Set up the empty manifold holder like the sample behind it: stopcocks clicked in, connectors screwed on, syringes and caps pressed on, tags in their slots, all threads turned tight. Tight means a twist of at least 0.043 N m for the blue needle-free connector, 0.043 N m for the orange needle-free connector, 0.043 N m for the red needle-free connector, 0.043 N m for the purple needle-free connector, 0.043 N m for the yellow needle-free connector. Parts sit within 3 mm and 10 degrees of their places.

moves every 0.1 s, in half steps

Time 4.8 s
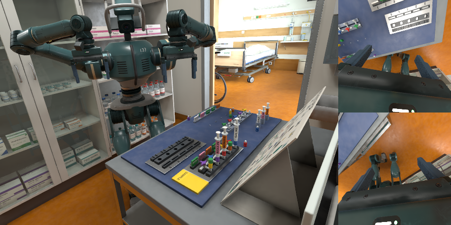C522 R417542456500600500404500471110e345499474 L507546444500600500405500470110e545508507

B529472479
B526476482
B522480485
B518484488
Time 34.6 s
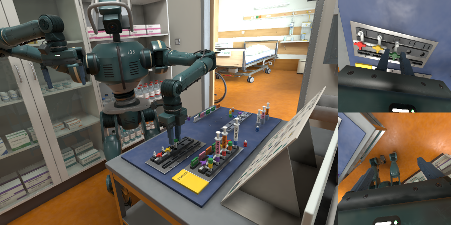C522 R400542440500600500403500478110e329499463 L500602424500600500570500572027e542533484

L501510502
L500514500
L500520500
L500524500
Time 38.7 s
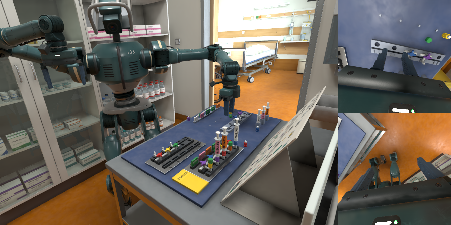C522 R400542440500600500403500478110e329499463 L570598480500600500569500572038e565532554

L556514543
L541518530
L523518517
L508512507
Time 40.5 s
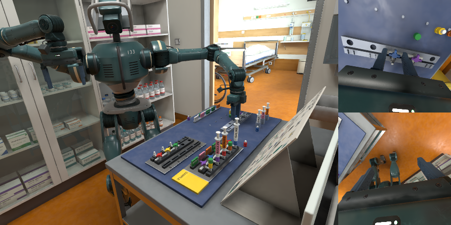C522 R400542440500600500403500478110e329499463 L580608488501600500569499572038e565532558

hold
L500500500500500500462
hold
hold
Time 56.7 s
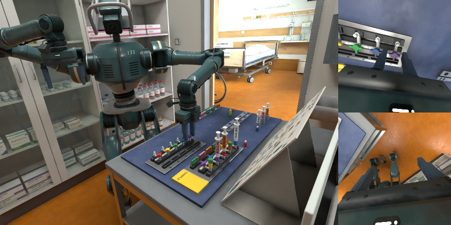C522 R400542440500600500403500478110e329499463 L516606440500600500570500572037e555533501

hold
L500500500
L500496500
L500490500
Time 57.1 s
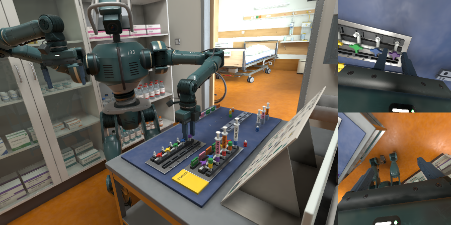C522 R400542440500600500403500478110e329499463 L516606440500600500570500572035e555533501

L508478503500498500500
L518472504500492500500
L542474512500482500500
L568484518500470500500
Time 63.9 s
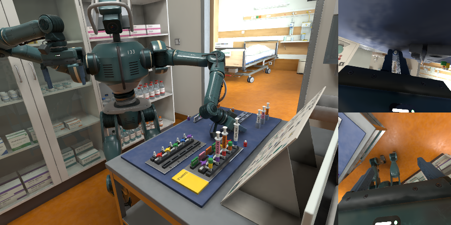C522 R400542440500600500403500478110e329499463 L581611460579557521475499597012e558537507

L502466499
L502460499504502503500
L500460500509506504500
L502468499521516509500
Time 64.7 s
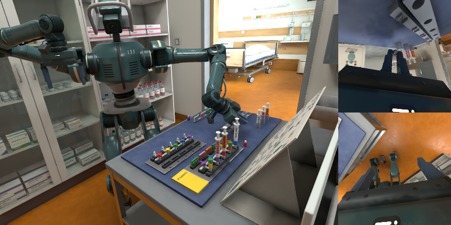C522 R400542440500600500403500478110e329499463 L582601460575563521511457590012e560530510

L504500498560550527500
L501500497560552527500
L501498497559554526500
L501500497557554526500e502500504
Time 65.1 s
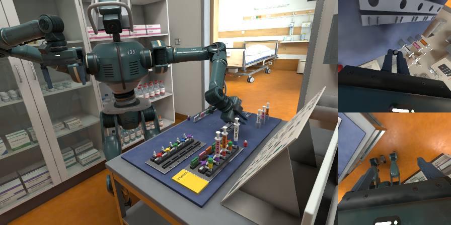C522 R400542440500600500403500478110e329499463 L582601459571568521546433559012e560527511

L503500496557554526500
L503500496555558527500
L501500497555558527500
L501500497553558528500e502502504
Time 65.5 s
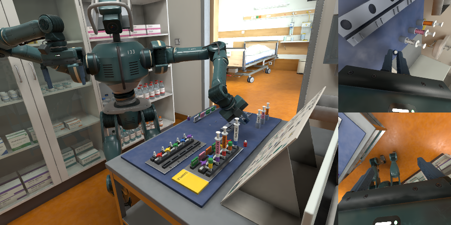C522 R400542440500600500403500478110e329499463 L583601458565572522573432505012e560526511

L500502496552560527500
L501502497551562528500
L501500497549562528500
L502500499548562527500
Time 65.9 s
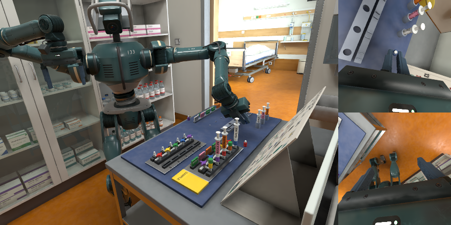C522 R400542440500600500403500478110e329499463 L583601458559577522575457450012e561526512

L501500497548562527500
L501502497545560526500
L499506498540556524500e503510505
L500518500527542517500
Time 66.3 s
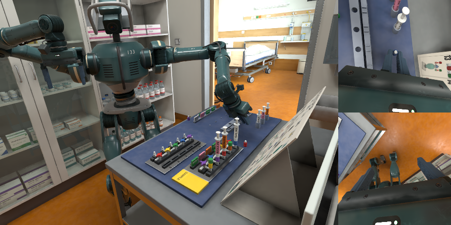C522 R400542440500600500403500478110e329499463 L583602457554581523546494411012e561526513

L501530502517526511500
L500536500509512504500
L499536498503504501500
L498526501
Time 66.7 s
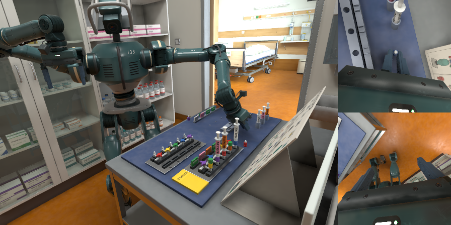C522 R400542440500600500403500478110e329499463 L583609457553582523538501408012e560529511

L498514501
L500506500
hold
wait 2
L500502500
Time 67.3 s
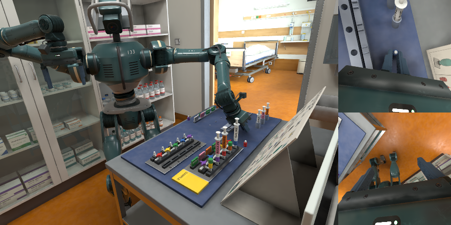C522 R400542440500600500403500478110e329499463 L583611457553582523538501408012e560530511

L500504500
L500508500
L500508500
L500508500501500502500
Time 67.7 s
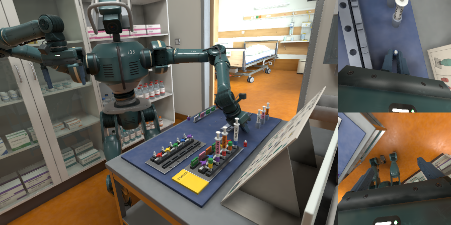C522 R400542440500600500403500478110e329499463 L583612457553582523539501408012e560531510

L500506500501500502511
hold
L500502500
hold
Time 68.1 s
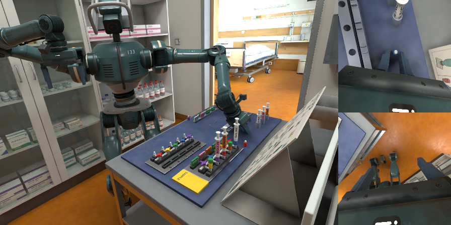C522 R400542440500600500403500478110e329499463 L583613457552582523539501408023e560531510

hold
hold
L500496500498500501500
L500490500497500506500
L501478502493500513500
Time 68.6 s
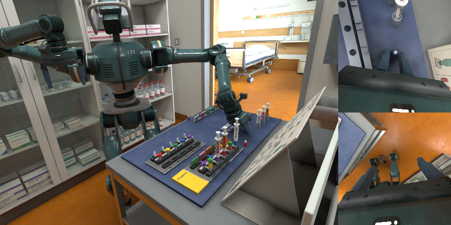C522 R400542440500600500403500478110e329499463 L583611457550584521538501408023e560530511

L501472502492500520500
L502472499490500528500
L503480501486500534500
L503486501482500539500
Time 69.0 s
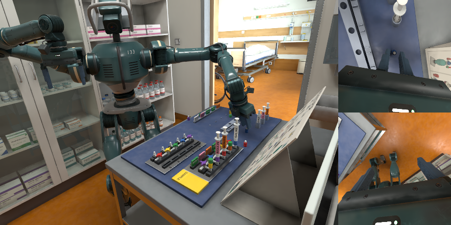C522 R400542440500600500403500478110e329499463 L583606458531594514538501408023e563529519

L503490501481500542500
L501494502485500540500
L501496502486500534500
L502498499490500523500
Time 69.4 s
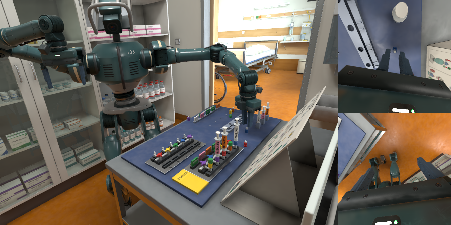C522 R400542440500600500403500478110e329499463 L584605458504600502539500408023e565530527

L502498499494500514500
hold
hold
hold
L500500500500496500500
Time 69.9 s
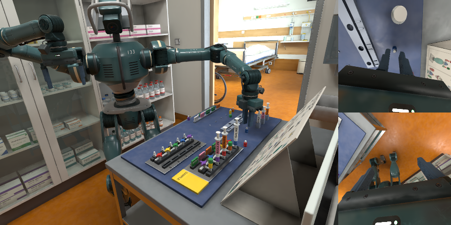C522 R400542440500600500403500478110e329499463 L584605458500600501539500408023e565530527

L500500500500490500500
L500500500500474500500
L501498502500458500500
L501498502500438500500
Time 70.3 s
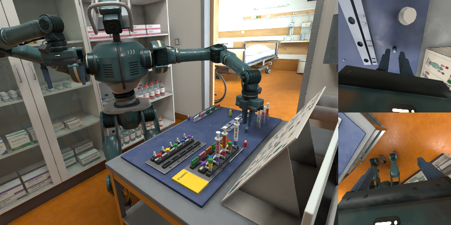C522 R400542440500600500403500478110e329499463 L584604458500600501555500416023e565530527

L500498500500424500500e499494498
L500498500500418500500
L499498498500418500500
L500498500502426499500
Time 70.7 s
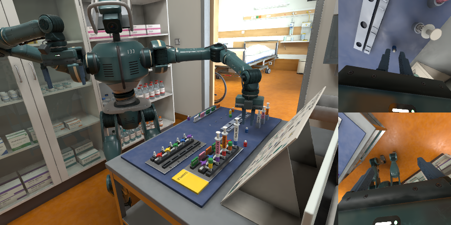C522 R400542440500600500403500478110e329499463 L584604458500600500591500460023e565530527

L500498500502438499500
L500498500499454498500
L500502500499468498500
L500504500500482500500
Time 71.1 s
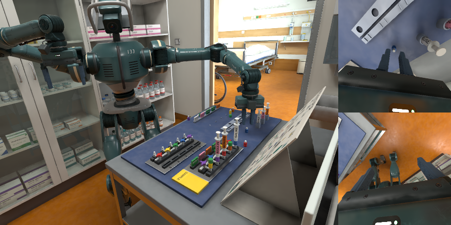C522 R400542440500600500403500478110e329499463 L584604458501600501600499492023e565530527

L500506500
hold
hold
hold
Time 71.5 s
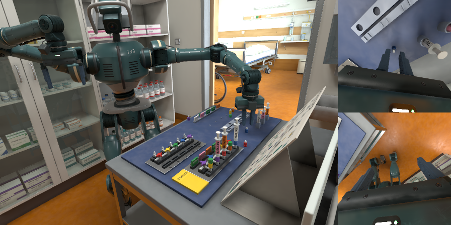C522 R400542440500600500403500478110e329499463 L584605458500600501600500498023e565530527

L497512499
L497524499
L497530499
L500528500
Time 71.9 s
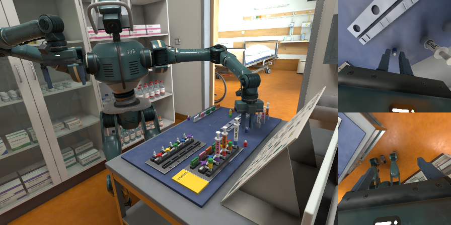C522 R400542440500600500403500478110e329499463 L583609458500600501600500497023e565531526

L500522500
L500514500
hold
hold
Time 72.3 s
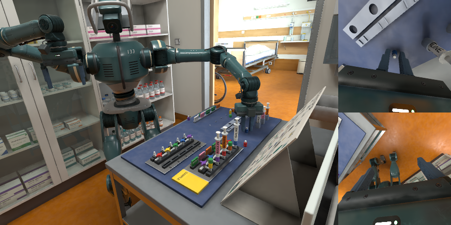C522 R400542440500600500403500478110e329499463 L583612458500600501600500497023e565532525

L500500500500500500497
hold
L500500500500500500497
hold
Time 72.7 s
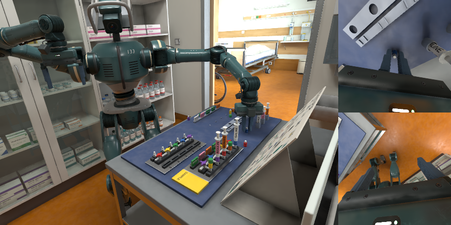C522 R400542440500600500403500478110e329499463 L583612458500600501600500497017e565532525

L500500500500500500497
hold
L500500500500500500497
hold
L500500500500500500497
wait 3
L500492500
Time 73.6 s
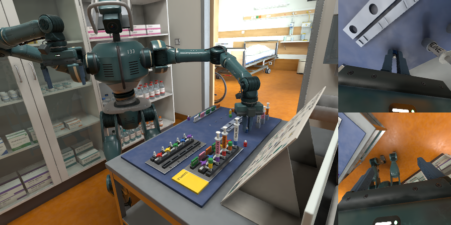C522 R400542440500600500403500478110e329499463 L583612458500600501600500497012e565532525

L497482499
L488462495500492500500
Re501500502 L474446489500480500500e500476504
L442440476500464500500
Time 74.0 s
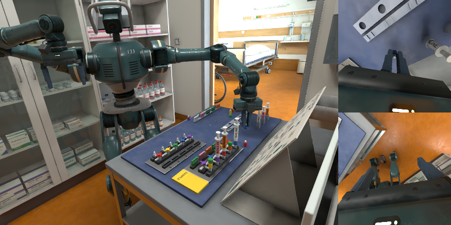C522 R400542440500600500403500478110e329499463 L581605457500600501600500504012e565529526

L410446462500450500500
L389460452500438500500
L381472450500430500500
L378482449500422500500
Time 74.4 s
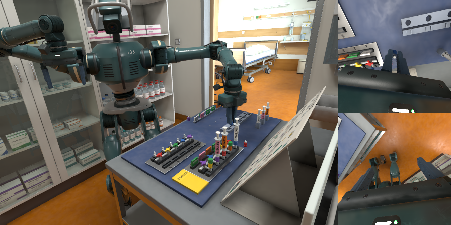C522 R400542440500600500403500478110e329499463 L562596448500600500592500539012e563526520

L377488447500416500500e473484428
L376494445500412500500e465482421
L376498445500410500500e459482422
L377500447498410501500
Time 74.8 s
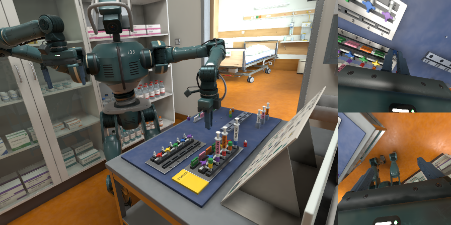C522 R400542440500600500403500478110e329499463 L533594435501600501546499589012e556522504

L377500447498412501500
L377502447500416500500
L377504447500420500500
L384506451498428501500
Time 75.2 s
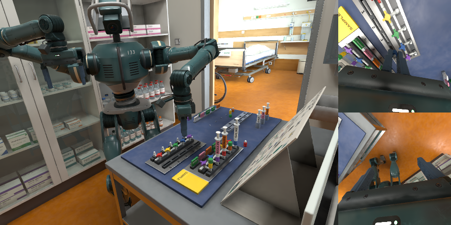C522 R400542440500600500403500478110e330499463 L507594424501600501486499599012e543521486

L392506453498438501500
L403508458498450501500
L419510466500462500500
L440514475500474500500
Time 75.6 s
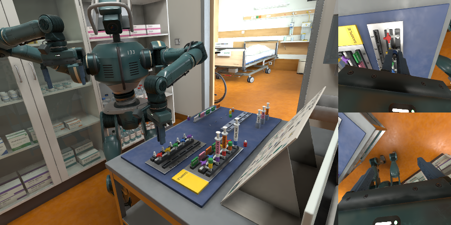C522 R400542440500600500403500478110e330499463 L486596415500600501450500587012e527523474

L459516483498484501500e461504478
L479516491498492501500
L493512495
hold
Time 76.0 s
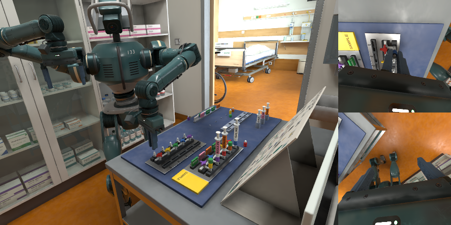C522 R400542440500600500403500478110e329499463 L480599412500600500444500583012e521524471

hold
hold
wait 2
L503500501
hold
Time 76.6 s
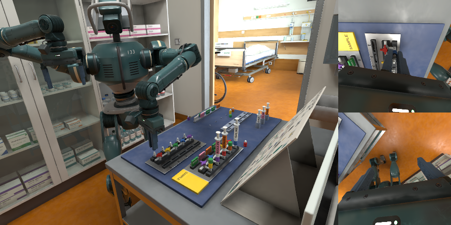C522 R400542440500600500403500478110e329499463 L480599412500600500444500583012e522524471

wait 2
L498502501
L498508501
L500512500
L502514499
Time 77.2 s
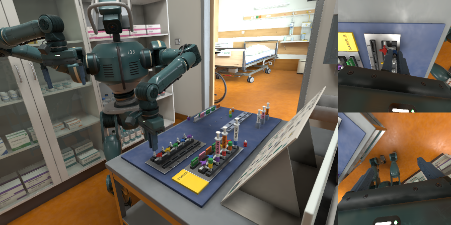C522 R400542440500600500403500478110e329499463 L480601412500600500444500583012e522525471

L500512500
L500512500500504500500
L500508500500528500500
L500504500500558500500
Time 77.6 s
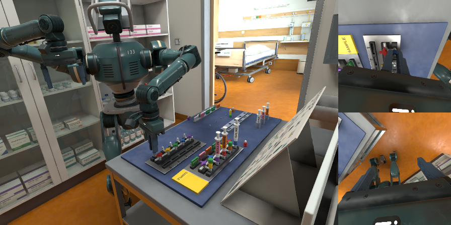C522 R400542440500600500403500478110e329499463 L480603412500600500451500587012e521526471

L501504502500584500500
L501504502500602500500
L500504500502610499500
L500504500502612499500
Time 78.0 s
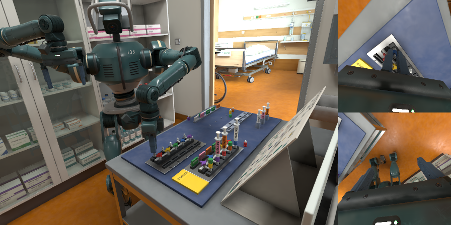C522 R400542440500600500403500478110e329499463 L480603412500600500517500599012e522528471

L500504500500612500500
L500504500501610502500
L500502500500610500500
L500502500500610500500
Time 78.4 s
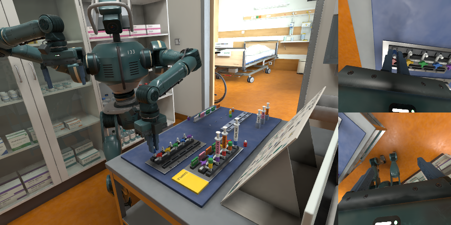C522 R400542440500600500403500478110e329499463 L480603412500600500583500556012e522529471

L500502500500612500500
L500502500500610500500
L499502498501610502500
L499502498501610502500e497500499
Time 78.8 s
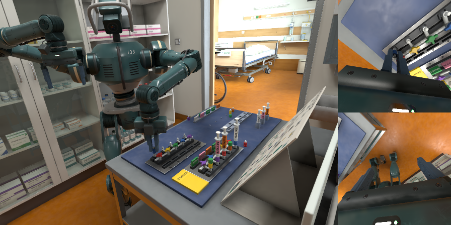C522 R400542440500600500403500478110e329499463 L480603412500600501598500479012e523531471

L499502498500610500500
L497502499498610501500
L497502499499610503500
L497502499500610500500
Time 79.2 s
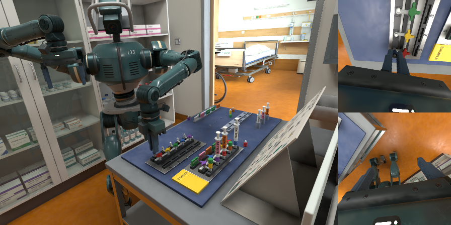C522 R400542440500600500403500478110e329499463 L481603412500600500561500421012e523531472

L497502499500610500500
L497500499501610502500
L498500501501610502500
L498500501500610500500
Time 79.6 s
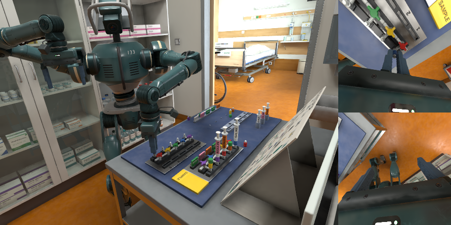C522 R400542440500600500403500478110e329499463 L481603412500600501485501401012e523532472

L498500501500610500500
L498500501501612502500
L498500501501610502500e500498500
L498500501501610502500
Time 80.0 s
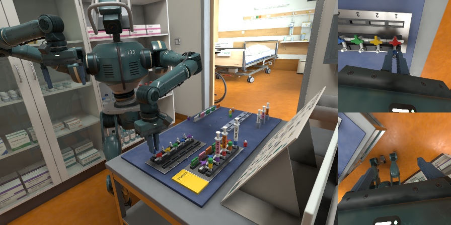C522 R400542440500600500403500478110e329499463 L481603412500600500413500450012e523533472

L498500501500610500500
L498500501500606500500
L498500501500594500500
L499500503500576500500
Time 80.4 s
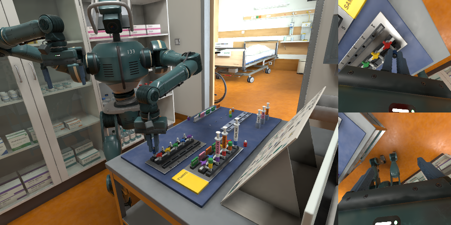C522 R400542440500600500403500478110e329498463 L480603412500600500403500524012e523533472

L499500503500544500500
hold
hold
hold
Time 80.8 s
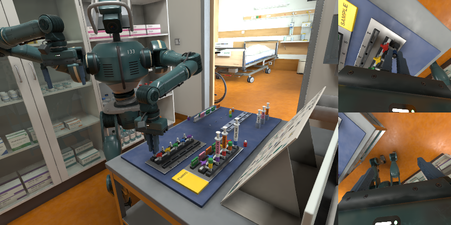C522 R400542440500600500403500478110e329498463 L480603412500600500410500543012e524533472

L498500501502500499508
hold
hold
L503500501500498500500
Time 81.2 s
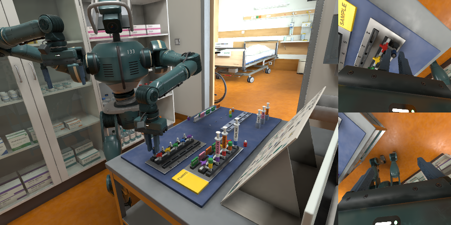C522 R400542440500600500403500478110e329498463 L480603412500600500410500543020e523533472

L503500501500482500500
L502498499500456500500
L500498500500430500500
L500500500500408500500
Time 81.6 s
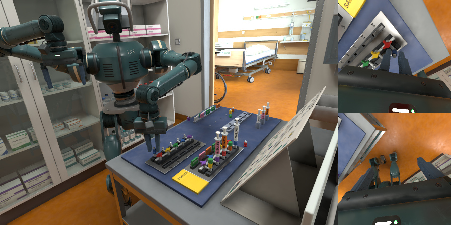C522 R400542440500600500403500478110e329498463 L480603412500600501400500507020e523533472

L500500500500396500500
L500500500500394500500e500492500
L500500500500392500500
L500500500500392500500
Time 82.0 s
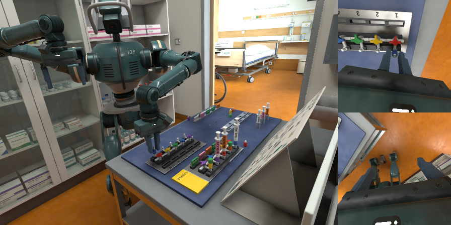C522 R400542440500600500403500478110e329499463 L480603412500600501418500442020e523532472

L499500498500392500500
L500500500500392500500
L500500500499392498500
L500500500499394498500
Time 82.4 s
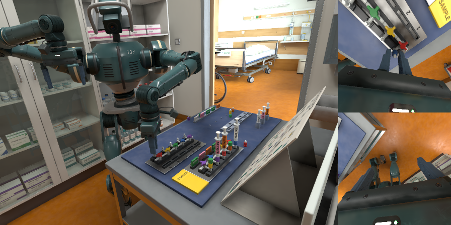C522 R400542440500600500403500478110e329499463 L480603412500600500494500400020e523532472

L500500500500394500500
L500500500500392500500
L500500500500392500500e499492498
L500500500500392500500
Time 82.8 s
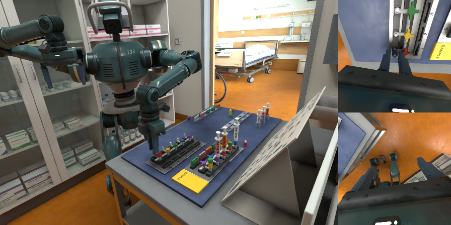C522 R400542440500600500403500478110e329499463 L480603412500600501566501425020e523531471

L500500500500392500500
L500500500500392500500
L500500500499392498500
L500500500499392498500
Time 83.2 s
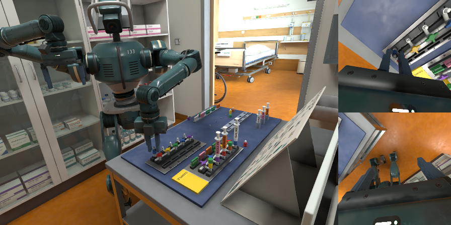C522 R400542440500600500403500478110e329498463 L480603412500600500600500495020e523530471

L500500500500392500500
L500500500500394500500e497490499
L500500500500400500500
L497498499500414500500
